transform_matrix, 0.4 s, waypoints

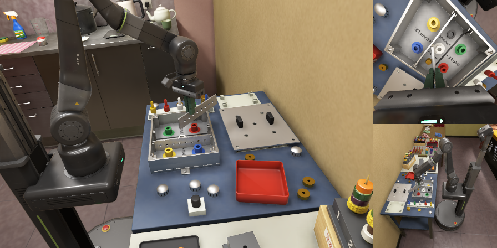R 461 72 131, 0 0 -100, -70 72 0, 4. Base. Camera 438 -750 608, 0 84 -54, 99 -7 -10
matrix: -0.717 -0.697 0.003 0.461 -0.697 0.717 -0.002 0.072 -0.001 -0.004 -1.000 0.131; gripper: 0.004
base: 0.000 0.000 0.000

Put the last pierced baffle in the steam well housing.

matrix: -0.948 -0.319 0.002 0.410 -0.319 0.948 0.000 0.085 -0.002 0.000 -1.000 0.131; gripper: 0.000
